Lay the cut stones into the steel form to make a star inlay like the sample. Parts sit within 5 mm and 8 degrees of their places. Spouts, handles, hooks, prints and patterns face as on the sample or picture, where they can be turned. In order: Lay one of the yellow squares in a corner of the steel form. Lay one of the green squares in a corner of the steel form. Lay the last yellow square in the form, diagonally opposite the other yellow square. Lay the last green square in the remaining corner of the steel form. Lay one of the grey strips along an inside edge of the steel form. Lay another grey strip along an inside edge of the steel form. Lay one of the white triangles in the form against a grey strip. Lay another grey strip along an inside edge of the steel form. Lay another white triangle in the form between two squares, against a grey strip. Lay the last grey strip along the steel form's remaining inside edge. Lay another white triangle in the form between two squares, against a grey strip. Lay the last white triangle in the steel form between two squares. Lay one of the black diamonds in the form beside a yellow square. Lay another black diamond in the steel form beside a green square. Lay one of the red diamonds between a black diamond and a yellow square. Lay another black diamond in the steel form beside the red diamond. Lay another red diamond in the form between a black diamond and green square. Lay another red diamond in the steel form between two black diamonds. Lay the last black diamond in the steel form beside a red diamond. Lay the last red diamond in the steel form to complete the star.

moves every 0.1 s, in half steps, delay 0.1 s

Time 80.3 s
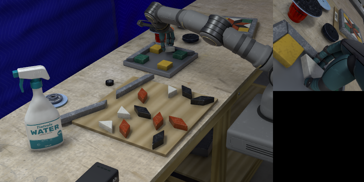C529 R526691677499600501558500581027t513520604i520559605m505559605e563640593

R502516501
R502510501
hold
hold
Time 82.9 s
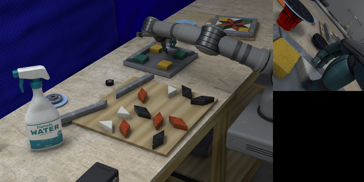C529 R530693682516596524556471578035t512515605i520563606m505562605e558646588

R496496492t501501500
R496486492
R498476496
R496464489499494502500
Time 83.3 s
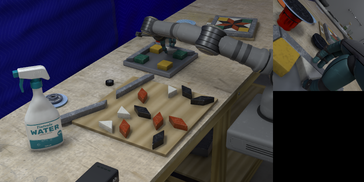C529 R529691681516596524556471578034t513516605i520563606m505562605e558645587

R491460478497488500500
R481462461496478502500
R474470448495470504500
R469482437493464502500
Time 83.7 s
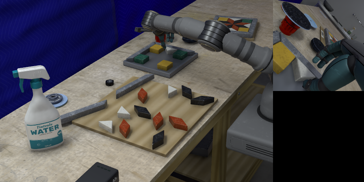C529 R526684674511597523546474585034t513516605i520563606m505562605e561637580

R468492429493460502500
R465498427492458501500
R463500425490458503500
R463500425490458503500e533462455
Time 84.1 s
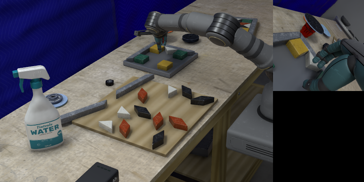C529 R519683660504598521522479595034t513516605i520563606m505563605e566628569

R463500425492456501500
R462498427490456500500
R464500428491458498500
R464500428491458498500
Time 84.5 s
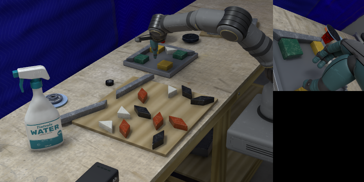C529 R511683646499599516495484599034t513516605i520563606m505563605e573621563

R462500427491458498500
R462498427491458498500
R462498427490458497500
R462498427490456497500
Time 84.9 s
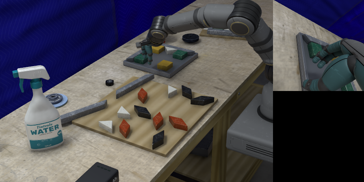C529 R504683632497599510468490594034t513516605i520563606m505563605e579617562

R462500427491456496500
R462504427492458497500
R461508429492458497500
R466510435492462497500
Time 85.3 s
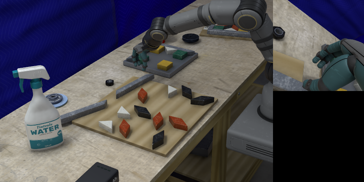C529 R497684618497600504443495582034t513516605i520563606m505563605e583614563

R471510446494466495500
R478510456495474496500
R483508470497480498500
R490504483
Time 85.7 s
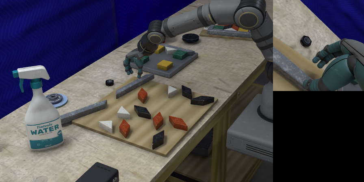C529 R492686608500600501428499570034t513516605i520563606m505563605e582614565

hold
hold
hold
R502514501t500503500i500497500m500498500
R503528500498500499500t500505499
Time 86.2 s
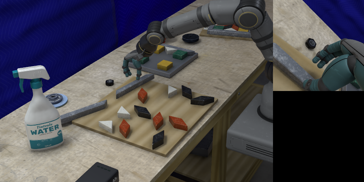C529 R492686607500600500427500569034t513516605i520563606m505562605e582614565

R501536498t500502500
R500530500
R500522503
R500514503
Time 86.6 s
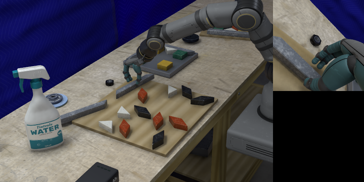C529 R492692607500600500427500568029t513518604i520560606m505561605e580615565

R502508501
hold
hold
hold
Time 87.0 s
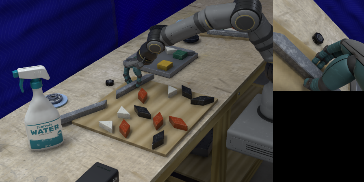C529 R492694607500600500427500569029t513518605i520560606m505561605e580616564

hold
Rt500503500i500496500m500497500
Rt500505500i500494500m500495500
Ri500494500m500495500
Rt500505500i500494500m500495500
Rt499504500i500499500m500495500
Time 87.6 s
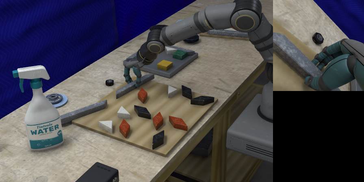C529 R492694607500600500427500569020t513522605i520555606m505555605e580616564

Rt500499500m500497500
Rt500509497i499494498m500497498
R500500503t502518494i498489496m500493496
Rt502524491i498487496m499490495
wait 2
R502488501
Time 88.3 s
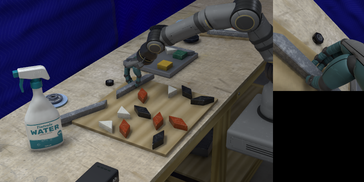C529 R492694607500600500427500569017t513524604i520553606m505554605e580616564

R502478501
R500466503
R501460506
R504456518500498500500
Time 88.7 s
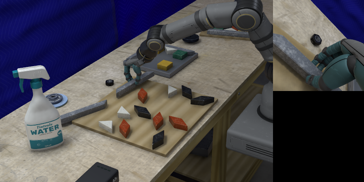C529 R492690607500600500427500569017t513524604i520553606m505554605e581614565

R508460536
R520466560500496500500
R534476575500496500500
R550484590500494500500
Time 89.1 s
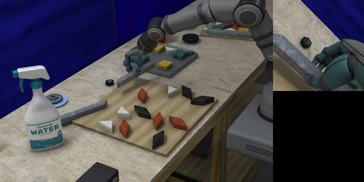C529 R494684615501600500426500567017t513524604i520553606m505554605e584612570

R562492594500494500500
R571496595500494500500
R577498590500494500500
R583498587500494500500
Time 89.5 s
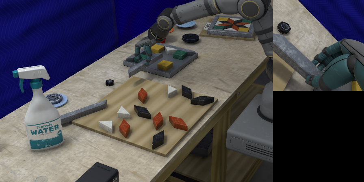C529 R506682632500600500424501564017t513524604i520553606m505554605e590609577

R589498581500494500500
R594502575500494500500
R596508569500494500500
R590512557500494500500
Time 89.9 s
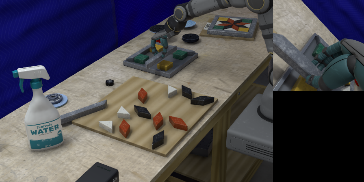C529 R522683647500600500421500561017t513524604i520553606m505554605e598607583

R582514544
R567512527500496500500
R551508515
R530504507501498498500
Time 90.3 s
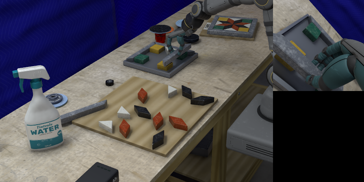C529 R537686654500600500419500559017t513524604i520553606m505554605e603606584

hold
hold
hold
R498506499498500503500
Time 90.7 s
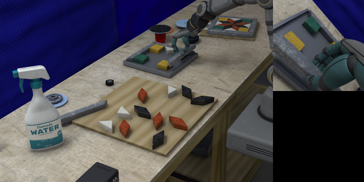C529 R539686654500600500419500559017t513524604i520553606m505554605e604606584

R500516497496500505500
R500518500496500505500
R502514501
R499512502
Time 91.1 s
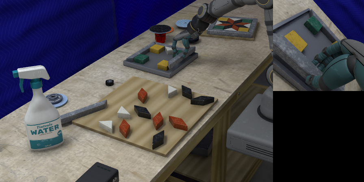C529 R539689654498600498419499559017t513524604i520553606m505554605e603606585

R499512502
R498512503
R499512502
R500510500i498487495
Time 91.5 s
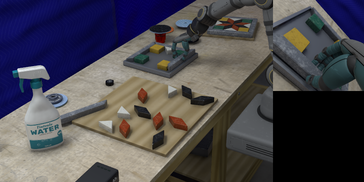C529 R539692654498600498419499559017t513524604i520553606m505554605e602607586

R500508500
hold
hold
hold
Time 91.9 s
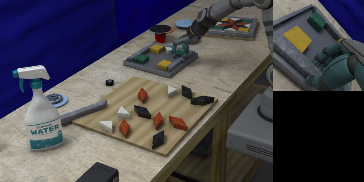C529 R539693654498600498419499559017t513524604i520553605m505554605e601607587

R500500500t502517495i499490497m500493498
R500502500t501506499i500497499m500498499
Rt500499500i500501500m500501500
R502500501t500499500i500501500
R502498501t500499500i500502500m500502500
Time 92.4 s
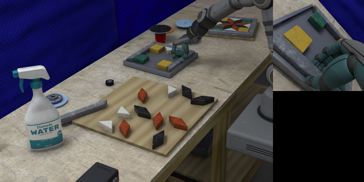C529 R539694654498600498419499559020t513522605i520555606m505555605e601607587

R502496501t500498500i500502500m500502500
R500488500t500496500i499505500m500505500
R500480500i500504500m500504500
R499472502m500502500
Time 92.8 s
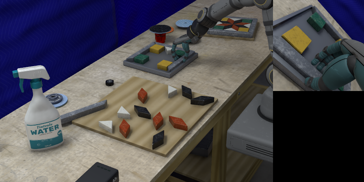C529 R539692654498600498419499559028t513519605i520559606m505560605e602607586

R499468502t500499500
R500468500
R500470500
R502482501
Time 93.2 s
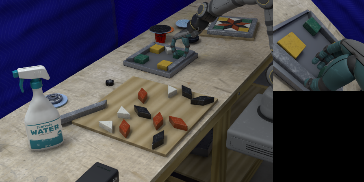C529 R539686654498600498419499559029t512518605i520560606m505560605e604606584

R500492503
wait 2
R500500500
B500501500
B499509500
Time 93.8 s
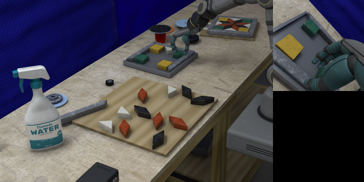C529 R539685654498600498419499559029t512518605i520560606m505560605e604606584

B498523500
B497538500
B496549500
B496552500
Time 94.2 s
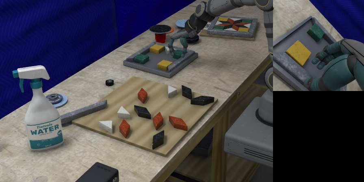C529 R533685644498600498419499559029t512518605i520560606m505560605e597606571

B496549500
B497539500
B498525500
hold
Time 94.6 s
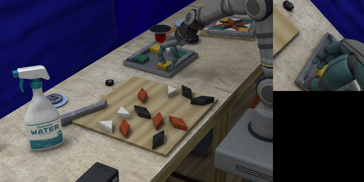C529 R524685626498600499419499559029t512518605i520560606m505560605e589606556

hold
hold
hold
hold
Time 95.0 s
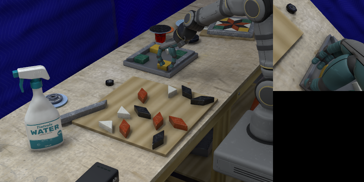C529 R524685627498600498419499559029t512518605i520560606m505560605e589606556

hold
hold
R486496495500494500500t500497500i500503500m500504500
R472492487500486500500t500496500i500505500m500505500
R456490472500478500500t500496500
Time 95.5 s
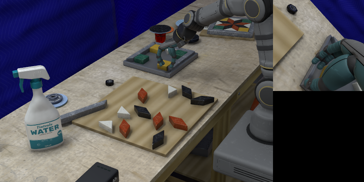C529 R522685626498600498418499557032t512517605i520562606m505562605e588606556

R444490458500470500500
R435494444500464500500
R429496435500460500500
R428498426500458500500
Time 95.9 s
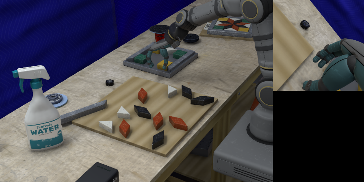C529 R512683617498600498408499540038t512514605i520565606m505565605e585607557

R430500420500458500500
R432500417500458500500
R435500414500458500500
R437500411500458500500
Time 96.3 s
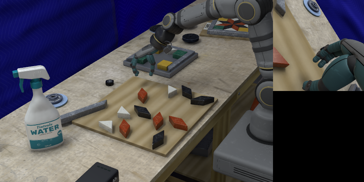C529 R499683602499600498401500513038t512514605i520565606m505565605e581608557

R441500409500458500500
R444498408502458501500
R445498407502458501500
R449500405500458500500
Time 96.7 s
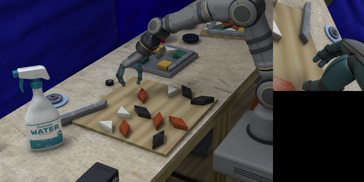C529 R487683585500600499401500486038t512514605i520565606m505565605e577610556

R450500403500458500500
R456500402500456500500
R460500403500458500500
R464502404500458500500
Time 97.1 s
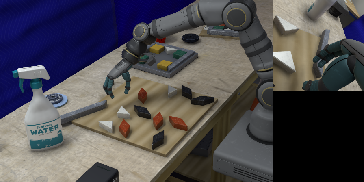C529 R478683566501600500409500459038t512514605i520565606m505565605e570613556

R469506404499458502500
R476510412499462502500
R485512424500466500500
R493510442500474500500
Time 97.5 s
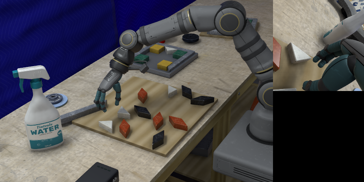C529 R473685549500600500423500437038t512514605i520565606m505565605e564616555

R498508459500482500500
R501504478499490502500
hold
hold
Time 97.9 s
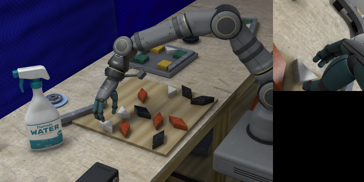C529 R472686541500600500430500428038t512514605i520565606m505565605e563617554

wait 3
R500498503
hold
R500498503
hold
hold
R500514503
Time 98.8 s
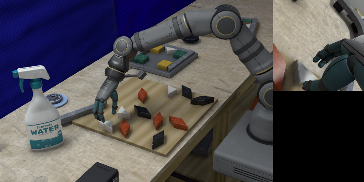C529 R472686541500600500430500428038t512514605i520565606m505565605e563617554

R500528503
R500534503
R502530501
R502522501
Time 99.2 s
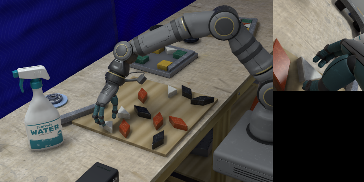C529 R472692542500600500430500428038t512514605i520565606m505565605e562619555

R502516501
hold
hold
hold
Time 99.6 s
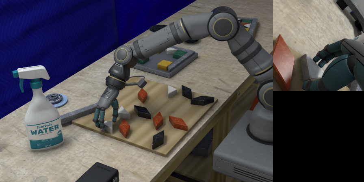C529 R472694542500600500430500428038t512514605i520565606m505565605e561619555

Rt500504500i500496500m500497500
Rt500506500i500494500m500495500
Rt500506500i500494500
Rt500505500i500493500m500495500
Rt501500500i500498500m500495500
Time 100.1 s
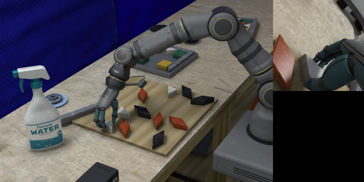C529 R472694542500600500430500428029t512518605i520560606m505560605e561619555

Rt501503499i500497499m500499499
Rt501509498i499496499m500498499
Rt501514497i499494498m500497498
Rt501514497m500496498
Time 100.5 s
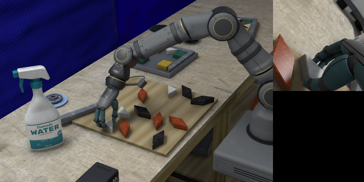C529 R472694542500600500430500428027t513519604i520559606m505559605e561619555

Ri499492498m500495498
hold
R500490500m500495499
R500478500
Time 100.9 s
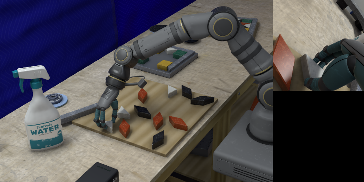C529 R472693542500600500430500428027t513519604i520559605m505559605e561619555

R500468503
R501462506
R506460519500506500500e514486491
R513462540500512500500
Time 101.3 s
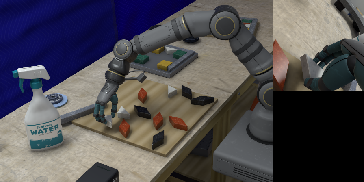C529 R473686543500600500429500430027t513519604i520559605m505559605e563617554

R520468567500520500500
R526478589500528500500
R532486608500534500500
R535494621501536498500
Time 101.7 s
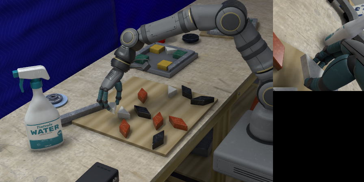C529 R477683557500600500419500442027t513519604i520559605m505559605e569614556

R537498627501538498500
R537500627500538500500
R537498627500538500500
R537498627500538500500
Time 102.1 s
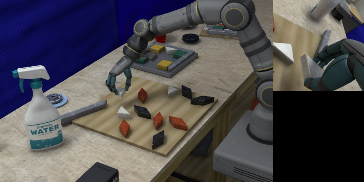C529 R483682581500600500407500463027t513519604i520558605m505559605e573612559

R537498627500538500500
R538500626500538500500
R538500626500538500500
R537500627501540498500
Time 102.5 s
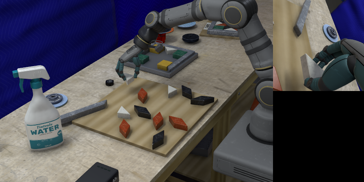C529 R490682605500600499401500487027t513519604i520558605m505559605e574613564

R537500627501540498500
R536500626502538501500
R537500625502538501500
R538500626500538500500
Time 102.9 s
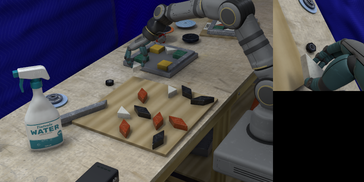C529 R497682628500600500401500512027t513519604i520558605m505559605e573617571

R538500626500538500500
R536500626500538500500e481544543
R536506626502540501500
R535512623503538500500
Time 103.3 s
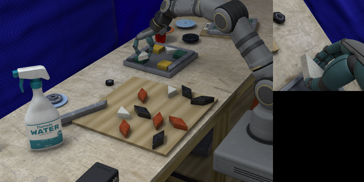C529 R504683652500600499407501537027t513519604i520558605m505559605e570625580

R534516612503534500500
R529518599500530500500
R521516576502524501500
R517514555502518501500
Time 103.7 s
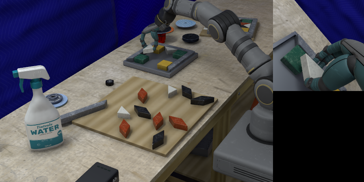C529 R510686671500600499416501555027t513519604i520558605m505559605e569637590

R509506532
R503502512500504500500
R500500503
Rt500513497i499493499
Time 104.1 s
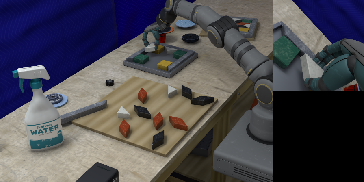C529 R511687675500600500419500558027t513519604i520558605m505559605e569641592

hold
hold
hold
hold
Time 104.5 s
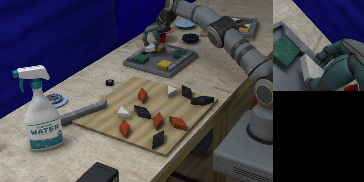C529 R511687675500600500419500558027t512520604i520558606m505559605e569641592

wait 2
R500504497500504503500
R500512497500508503500
R500518497499508502500
R501524498
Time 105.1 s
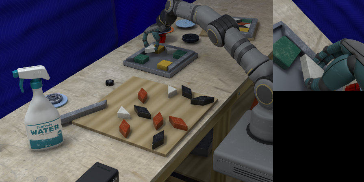C529 R511689675499600500421499561027t512520604i520558606m505559605e568639591

R501524498
R500520500
R500514500
R500510500
